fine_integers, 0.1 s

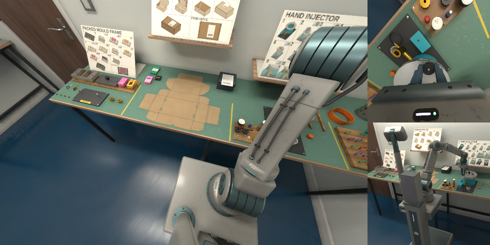R 506 -249 132, 0 1 -100, 56 83 1, 29. Base. Camera -10 168 634, 51 14 -85, 26 -97 0
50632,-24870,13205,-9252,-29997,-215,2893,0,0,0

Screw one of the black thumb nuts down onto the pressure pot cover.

50730,-24840,13121,-9116,-30036,-214,4393,10,0,1
